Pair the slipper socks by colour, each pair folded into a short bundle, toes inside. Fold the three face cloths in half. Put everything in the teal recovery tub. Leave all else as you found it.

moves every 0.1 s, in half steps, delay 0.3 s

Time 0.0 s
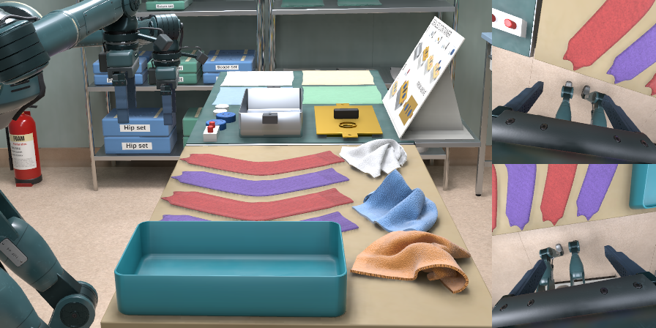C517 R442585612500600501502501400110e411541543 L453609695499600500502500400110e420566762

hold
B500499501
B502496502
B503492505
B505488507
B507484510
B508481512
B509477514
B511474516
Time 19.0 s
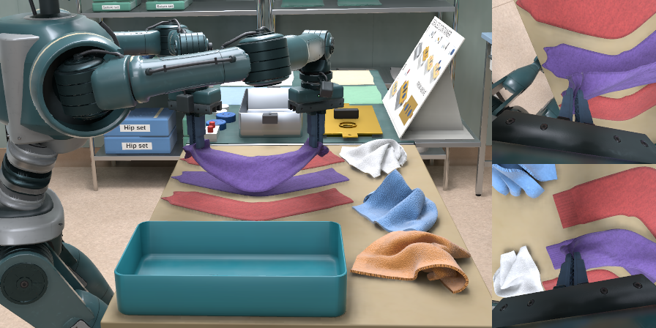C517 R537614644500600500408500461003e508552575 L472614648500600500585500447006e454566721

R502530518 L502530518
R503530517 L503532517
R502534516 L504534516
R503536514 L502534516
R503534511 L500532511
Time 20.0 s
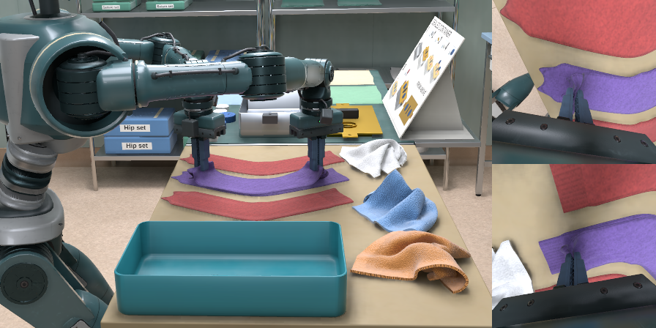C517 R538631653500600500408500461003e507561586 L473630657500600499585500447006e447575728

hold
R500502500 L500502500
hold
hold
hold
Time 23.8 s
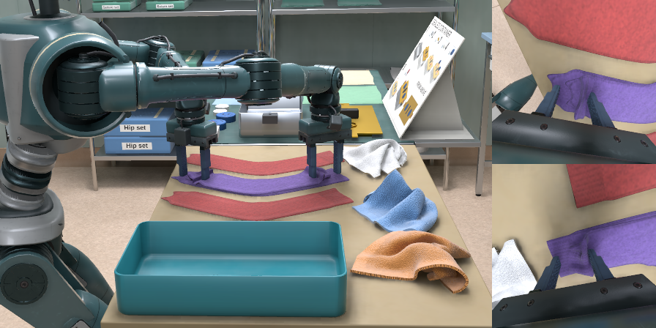C517 R543635655500600500408500461053e506565592 L469635660501600499585499447052e443577732

R501500501 L503506497
L504504499500500503495
L504506499
L504506499501500501496
L504506499
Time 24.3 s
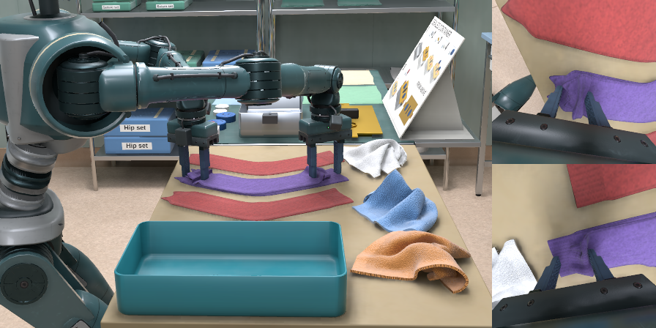C517 R543635655500600500408500461053e506565592 L469635660501600499585499447038e444577731

L504504499501500501495
L506506497
L504506499500500500495
L504504499
L503506497500500503495
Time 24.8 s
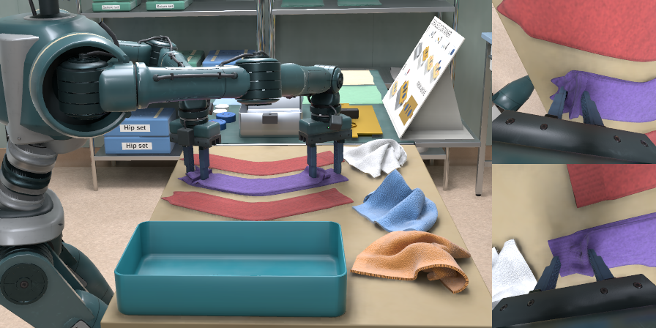C517 R543635655500600500408500461053e506565592 L471635659500600500585500447028e445577730

L506506497
L504504499501500501495
L504506499
L504506499500500500493
L506506497500500500493
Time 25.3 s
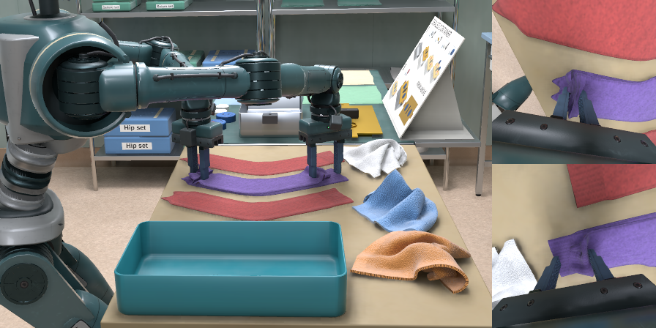C517 R543635655500600500408500461053e506565592 L472635658500600499585500447015e445577729

L504506496
hold
hold
hold
hold
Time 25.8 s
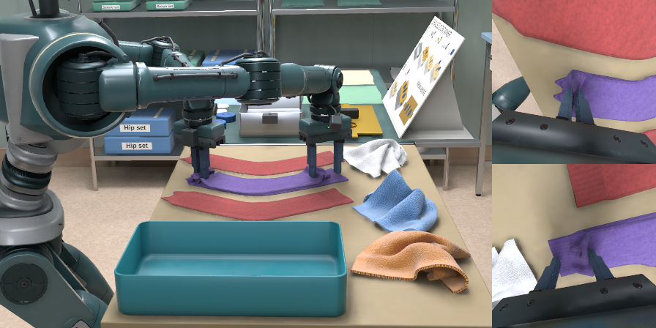C517 R543635656500600500408500461053e506565592 L473635658500600500584500446008e446577728

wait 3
L503494500500496500500
L506484497500494500500
L510474496500490500500
L514468494500488500500
L520468494500488500500
L523470494500488500500
L527474490500488500500
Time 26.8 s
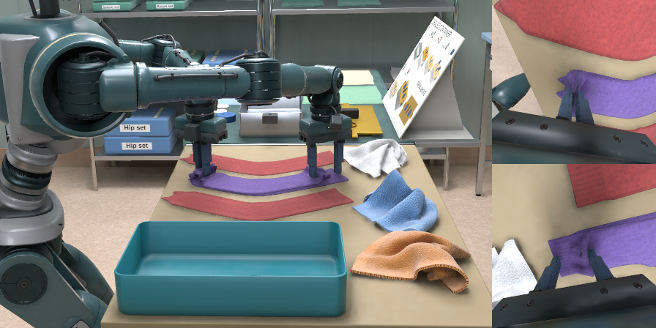C517 R543635655500600500408500461053e506565592 L474631657500600500587500451008e447576728

L531478488500488500500
L534480488500488500500
L534484488500488500500
L534488488500490500500
L534490488500490500500
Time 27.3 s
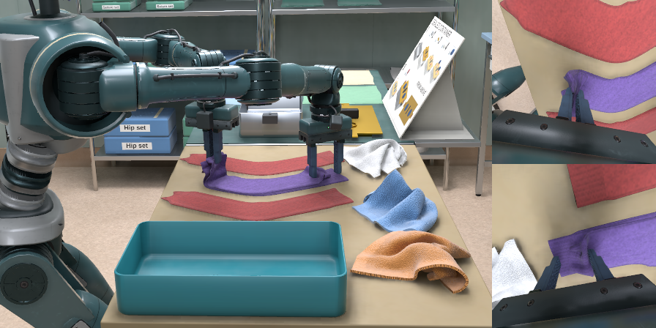C517 R543635655500600500408500461053e506565592 L482624655500600500592500461008e451572724

L530492490500490500500
L523496491
L513498496499496499500
hold
hold
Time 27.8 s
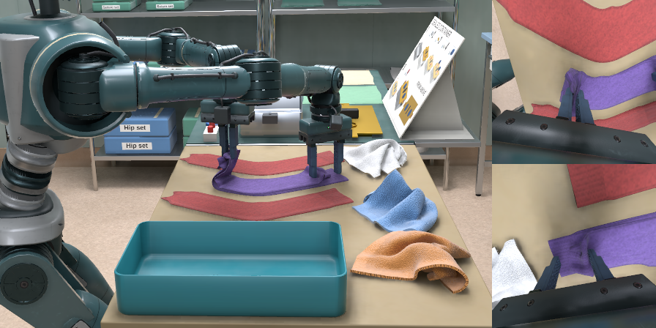C517 R543635655500600500408500461053e506565592 L490621652499600500595501469008e455571719

hold
hold
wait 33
L508500497500498500500
L517500494501494501500
L527500490501492501500
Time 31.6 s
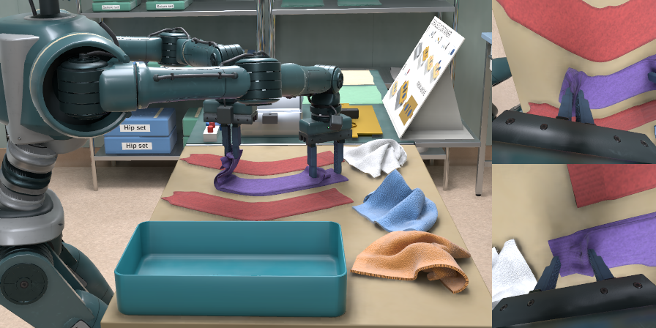C517 R543635655500600500408500461053e506565592 L491621651500600499595500470008e456571718

L532500487501492499500
L534502488501490499500
L534504488500488500500
L532510487500488500500
L531516488499488499500
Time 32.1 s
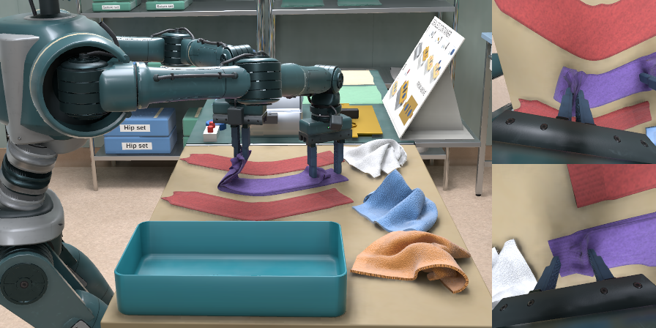C517 R543635655500600500408500461053e506565592 L497621649500600500597500475008e458570714

L528520491499488499500
L524522493500490500500
L520528491500490500500e508504480
L516530493500488500500
L513528496
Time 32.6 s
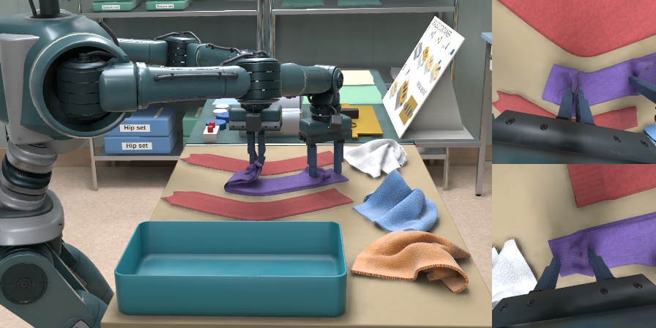C517 R543635656500600500408500461053e506565592 L505625646500600500599500486008e461572708

L507522499499494499500
L504512499
hold
L500502500
hold
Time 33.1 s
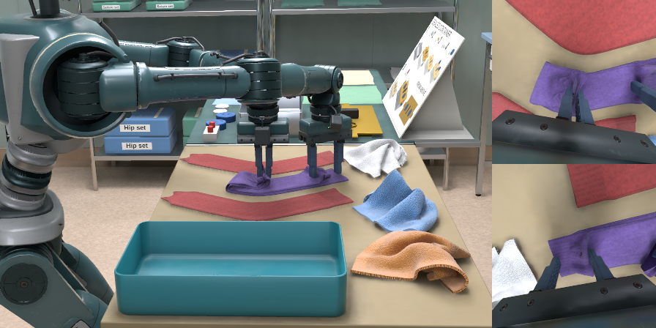C517 R543635656500600500408500461053e506565592 L509632645500600500600500493008e462574704

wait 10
L500500500500498500505
L503500500500498500510
L504500499
L504500499500500500509
L503500500
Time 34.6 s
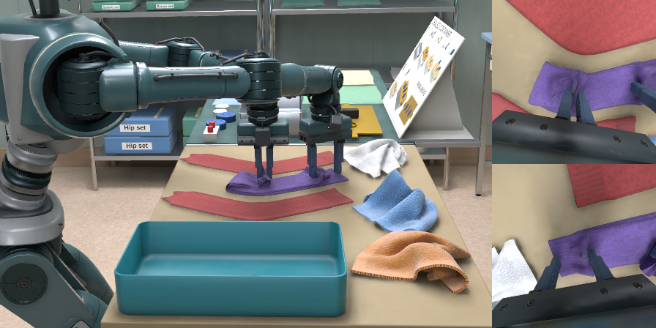C517 R543635655500600500408500461053e506565592 L509632645500600500600500494015e462574704

L503500500500500500509
L503500500
L503498500
L503492500
L503484500
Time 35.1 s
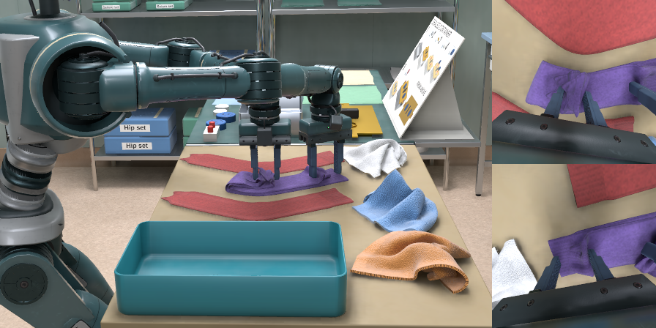C517 R543635656500600500408500461053e506565592 L510632645500600500600500494036e462574703

L503476500
L503468500
L503464500
L500466500
L499470499501504501500
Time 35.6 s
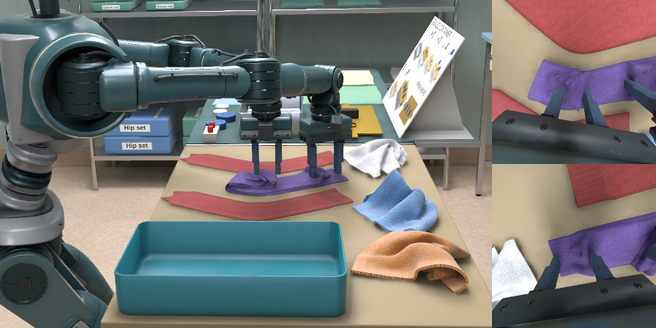C517 R543635655500600500408500461053e506565592 L510628645500600500600500494036e463573703

L496476499500506500505
L480480494500510500500
L463482489500514500506
L446484483500518500500
L435486478500518500504e496492513
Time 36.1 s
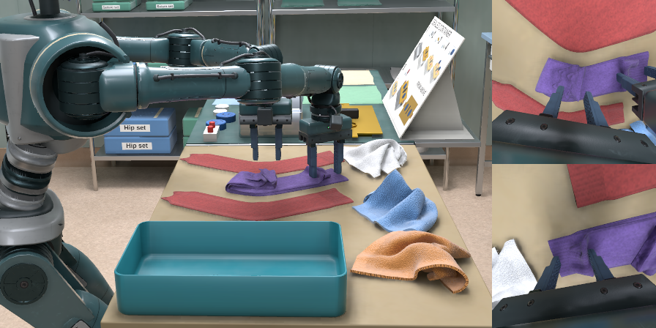C517 R543635655500600500408500461053e506565592 L510620645500600500600500491041e463569703

L426490475500518500500e496490513
L425492474500518500500e499496504
L429496475501518501500
L438500475501518501500
L443510475500516500500
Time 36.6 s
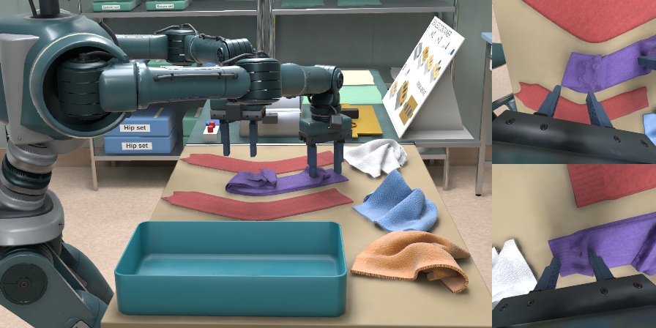C517 R543635656500600500408500461053e506565592 L496616640500600500597500477048e462567707

L445518476499516501503
L448526476500516503500
L450532476501518501500
L456538476500516500500
L462538479500514500500
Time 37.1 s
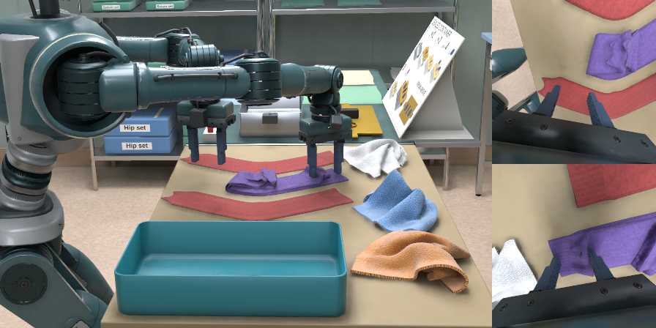C517 R543635656500600500408500461053e506565592 L477618633500600500592500460051e462569706

L470532485500512500500
L480522489500508500500
L489512494
hold
hold
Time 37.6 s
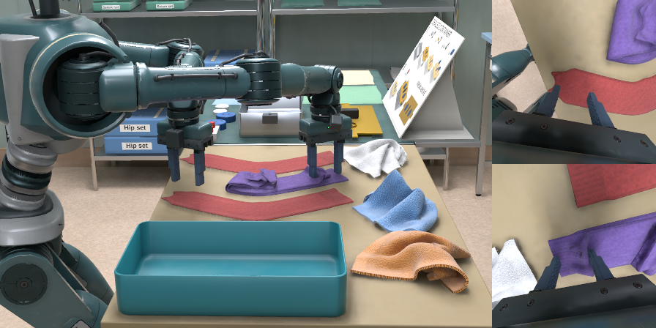C517 R543635655500600500408500461053e506565592 L467627628500600501586500448051e463575702

hold
R500502500
R500504500
R500506500
R500508500
R500508500
R500508500
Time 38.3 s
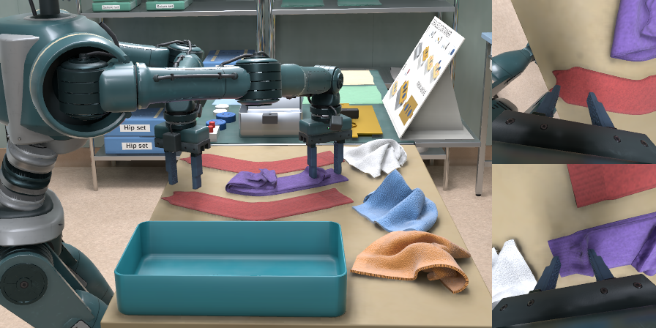C517 R543635655500600500408500461053e506565592 L466628627500600501585500448051e463576702

hold
hold
R499508499500500500495
hold
R497508497500500500494
R494508497
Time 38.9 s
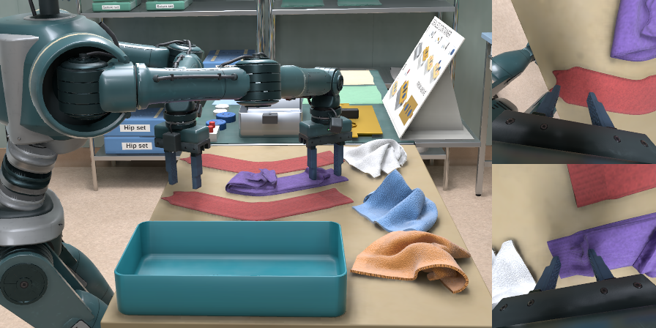C517 R543636655500600500408500461053e506566592 L466628627500600501585500448051e463576702

R494506497500500500495
R494506497
R497508497500500497495
R496508496
R496508496500500500496
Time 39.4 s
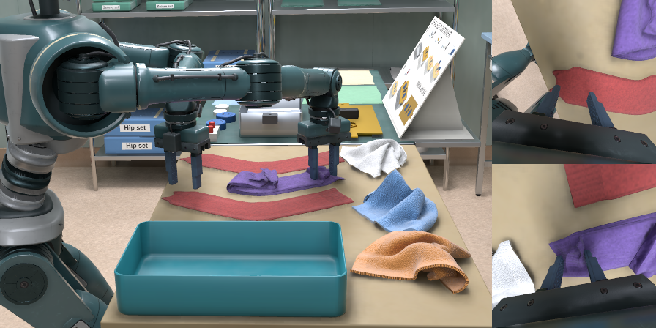C517 R542636655500600500408500461038e506565591 L466628627500600501585500448051e463576702

R494508497
R494508497500500500495
R494506497
R494508497500500500495
R494508497
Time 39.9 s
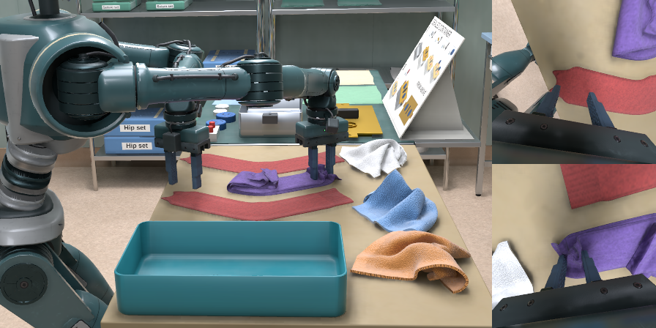C517 R541636655500600500408500461029e506565590 L466628627500600501585500448051e463576702

R494508497500500500495
R494508497
R493508496499500501493
R491508494499500501493
R493508496
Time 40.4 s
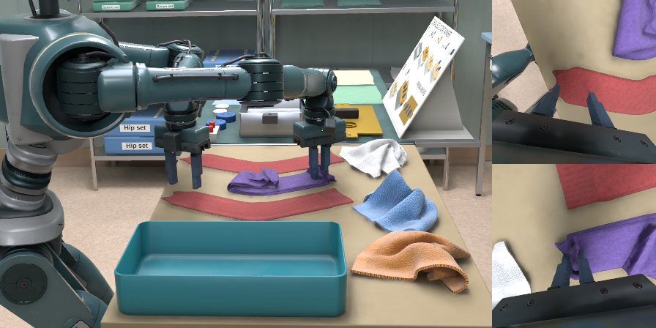C517 R540636654501600500408501461014e507565588 L466628627500600501585500448051e463576702

hold
hold
hold
hold
hold
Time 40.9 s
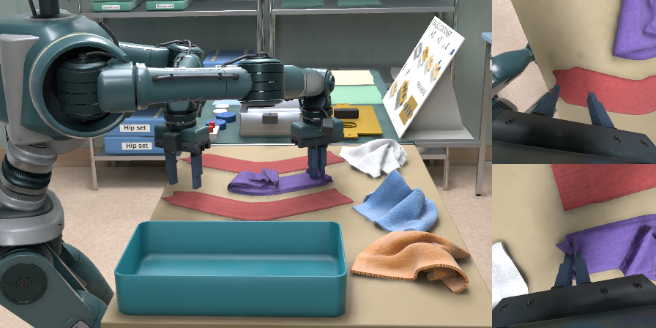C517 R539636654500600500408500461008e507564587 L466628627500600501585500448051e463576702

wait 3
R499498499500502500500
R494494497500504500500
R491486497500504500500
R490478499500506500500
R487470499500508500500
R482468496499510501500
R477470494500510503500
R476472496501510501500
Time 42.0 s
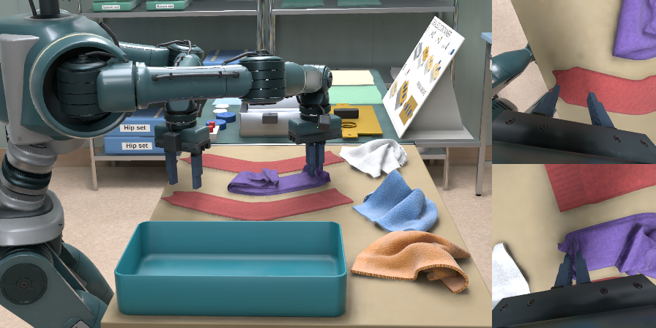C517 R537633653501600500407500464008e507562585 L466628627500600501585500448051e463576702

R472476495500510500500
R467480493500510500500
R466482492500510500500
R465484493500510500500
R465486493500508500500
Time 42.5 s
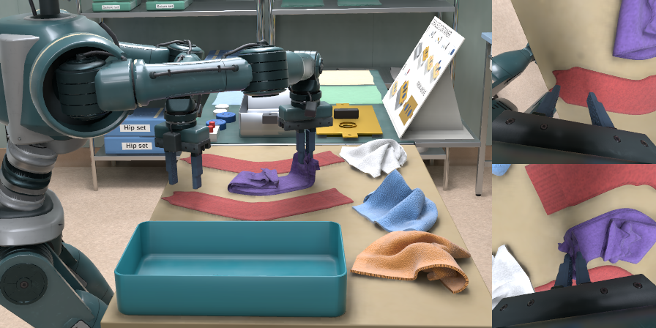C517 R531625652500600500404500473008e508558581 L466628627500600501585500448051e463576702

R465488493500508500500
R465494493500510500500
R465498493500510500500
R462500493500510500500
R462502493499510501500
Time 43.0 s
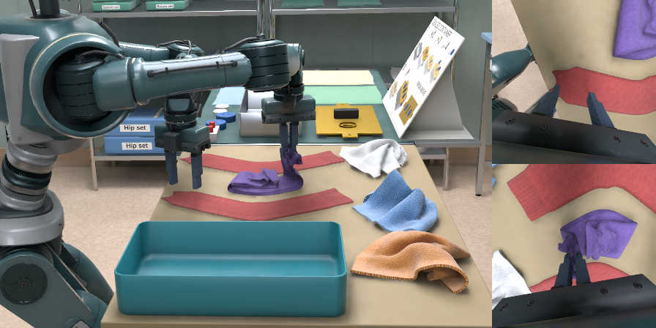C517 R522621650500600500402500481008e509554576 L466628627500600501585500448051e463576702

R463504492499510501500
R463506492500512500500
R463510492500512500500
R465516493500512500500
R472522495500512500500
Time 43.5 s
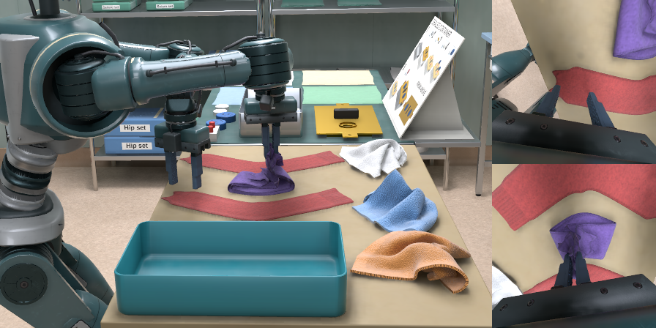C517 R512621648500600500400500490008e509553574 L466628627500600501585500448051e463576702

R477526497500510500500
R483528497500510500500
R486528497500508500500
R491522497500506500500
R496516499500504500500
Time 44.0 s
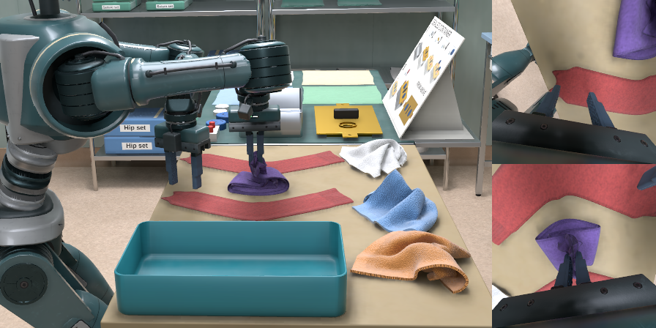C517 R503626646500600500400500501008e509555573 L466628627500600501585500448051e463576702

R497510500
hold
hold
hold
hold
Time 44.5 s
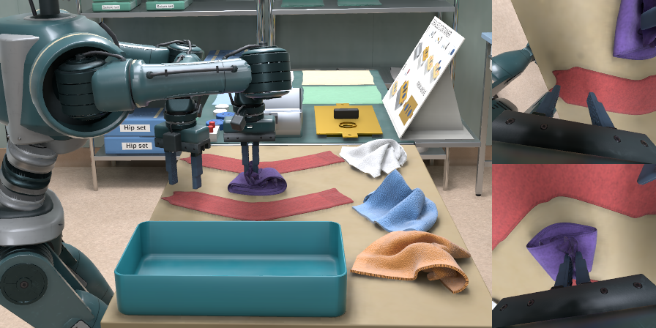C517 R501631646500600500400500506008e509557573 L466628627500600501585500448051e463576702

hold
R497500500500500500505
R494500500500500500510
R492498500
R492498500500502500509
R493498501
R493498501500500500510e499492507
R492498500
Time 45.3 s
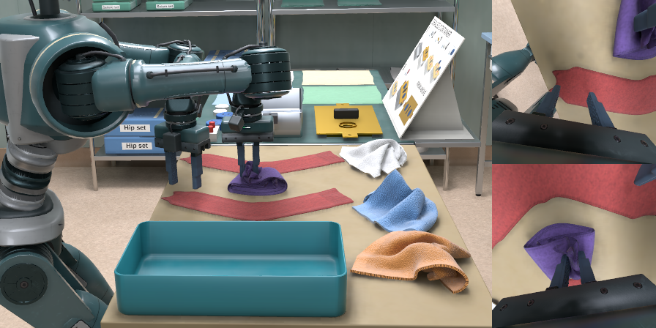C517 R500631646500600500400500506018e509557573 L466628627500600501585500448051e463576702

R492498500
R487498501
R483500503
R482500502
R482500502
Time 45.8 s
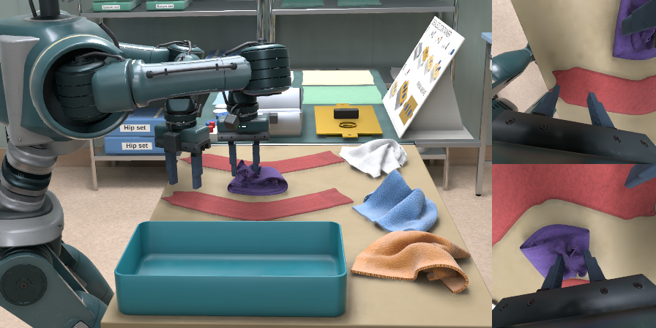C517 R498630646500600500400500506037e509556574 L466628627500600501585500448051e463576702

R483500500
R484500502
R486500500
R487500501
R489500500
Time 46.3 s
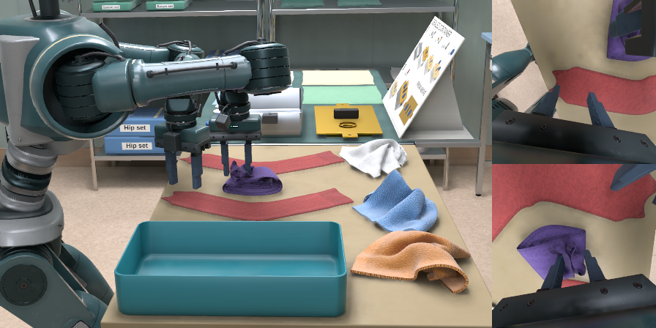C517 R493630646500600500400500506037e509556575 L466628627500600501585500448051e463576702

R489498500
R490496501
R492494500
R494492500
R494488500
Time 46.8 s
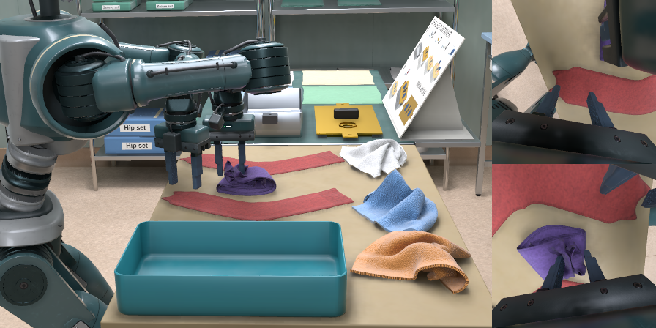C517 R490630647500600500400500506037e509556576 L466628627500600501585500448051e463576702

R494484500
R496482501
R499488501
hold
hold
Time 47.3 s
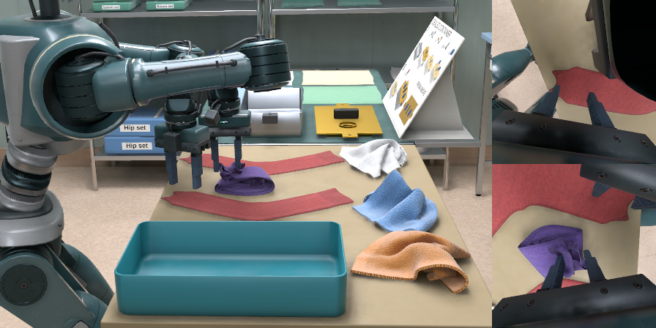C517 R488627647500600500400500506037e509554576 L466628627500600501585500448051e463576702

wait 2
R500494500
R500488500
R501480499
R501476499
R500474500
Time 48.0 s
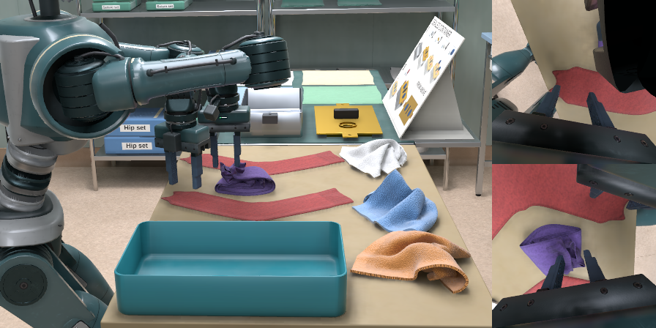C517 R487624647500600500400500506037e508553576 L466628627500600501585500448051e463576702

R501474499
R508480497500496500500
R514488494500490500504
R527492487499488501500
R541494479499488501504
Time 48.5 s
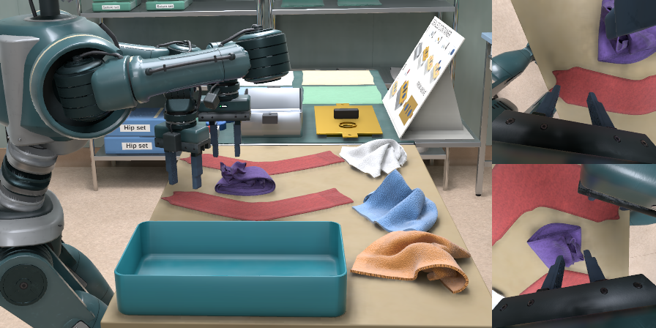C517 R488618647500600500400500506037e508550575 L466628627500600501585500448051e463576702

R555496473500486500500
R562496468500486500500
R566496464500488500500
R569496464500488500505e497496460
R569498464500486500500
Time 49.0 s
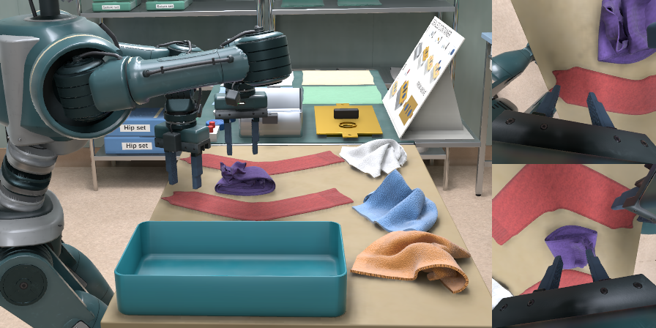C517 R498616642500600500400500494044e508550569 L466628627500600501585500448051e463576702

R566498467500486500500
R562502468500486500500
R559504471500486500500
R561512473500488500500
R563522473500488500500
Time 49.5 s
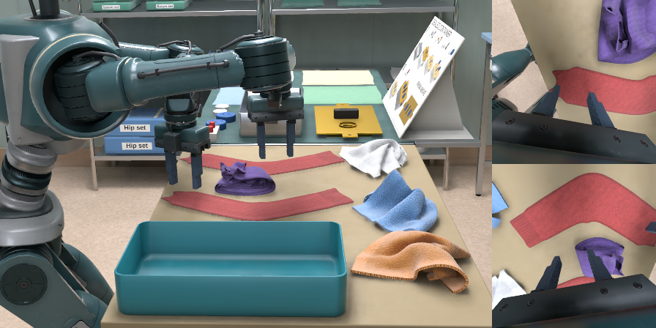C517 R515616633500600500401500483049e508551559 L466628627500600501585500448051e463576702

R563528473499486499500
R561532473499486499500
R551534477500488500500 L500502500
R541536481500488500500 L500504500
R524534490500490500500 L500508500
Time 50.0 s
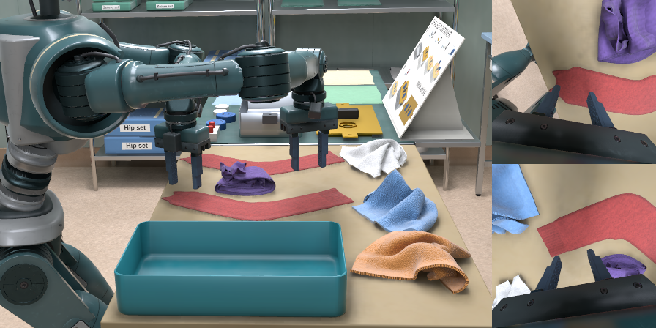C517 R533621625500600500405500470049e508554555 L466628627500600501585500448051e463576702

R513530496501492499500 L500514500497502500500
R504526499 L500516500
R503522500 L500514500
R500518500 L501512499
R499512501 L501508499
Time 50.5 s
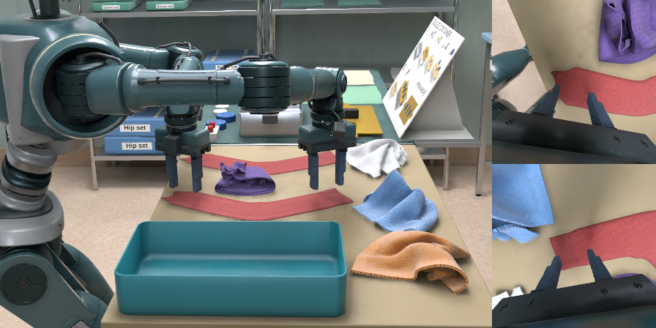C517 R541630621500600500408500461049e508559555 L466630627500600500585500447051e462577702

R499506501 L500504500
hold
hold
hold
R500502500
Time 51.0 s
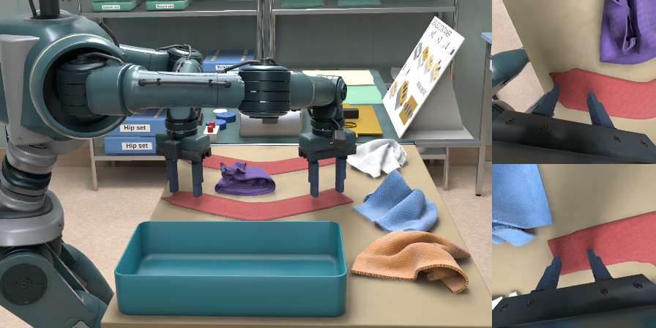C517 R541633622500600500408500461049e508561556 L466633627500600500585500447051e462578702

R500504500 L500504500
R500506500 L500506500
R500506500 L500506500
R500508500 L500506500
R500508500 L500506500
R500506500 L500506500
R500506500 L500506500
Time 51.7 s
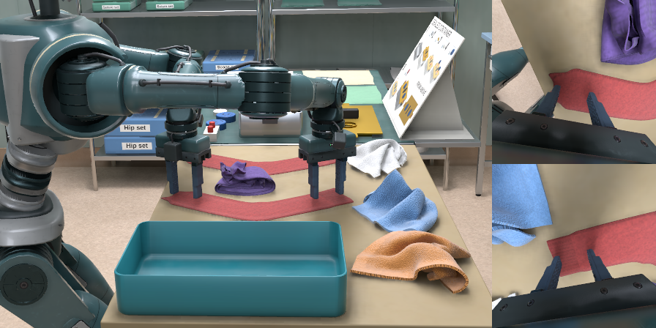C517 R541634622500600500408500461049e508562556 L466634627500600500585500447051e462579702

R500508500 L500506500
R500508500 L500504500
R500506500 L500504500500500500497
R500508500 L500506500
L500508500
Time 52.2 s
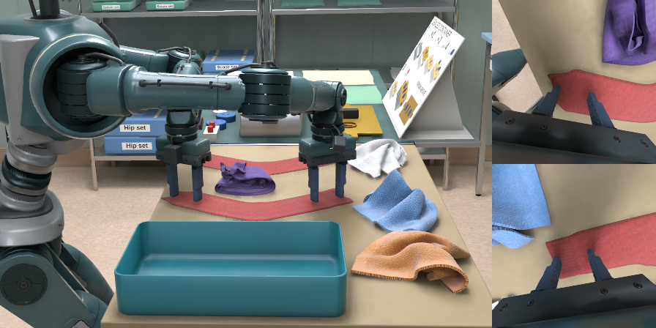C517 R541636622500600500408500461049e508563556 L466635627500600500585500447051e462580702

R500506500499500501500
R499508499499500501497 L503506500500500500497
R497508497 L504506499
R494506497500500500492 L506506497500500500495
R494508497 L506506497
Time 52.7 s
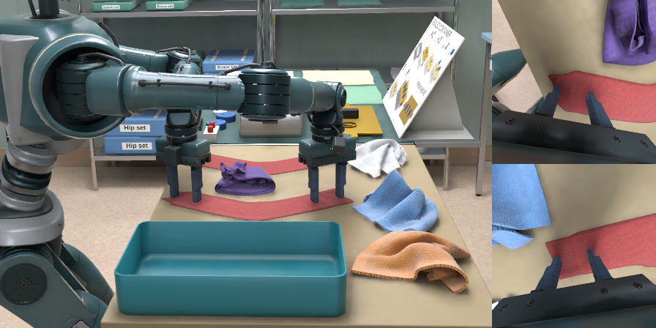C517 R541636622500600500408500461049e508563556 L466636627500600500585500447048e462580702

R494508497499500501495 L506504497500500500496
R494506497 L507504496
R494508497499500501496 L507506496500500500495
R493508496 L506504497
R494508494500500500495 L504504499500500500496
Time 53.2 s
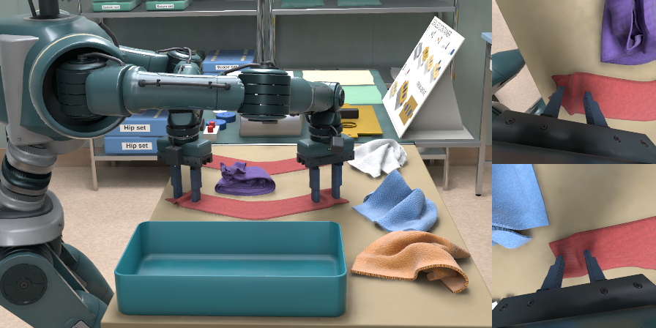C517 R540636621500600500408500461036e508563556 L467636626500600500585500447037e462580701

R494508494 L506506497
R494506494499500501496 L506506497500500500495
R494508497 L507506496
R494508497500500503495 L506504497500500500495
R493508496 L506504497
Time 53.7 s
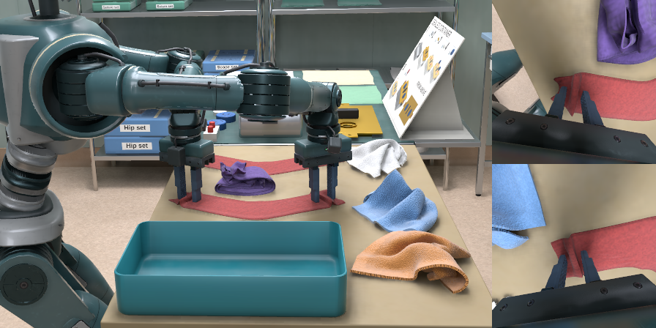C517 R539636621501600500408501461027e508563555 L468636626500600500585500447028e462580701

R494508494500500500495 L506506497500500500496
R493508496 L506506497
R493508496499500501493 L506506497500500500493
R493508496499500501493 L507506496500500500493
R494508494 L507506496
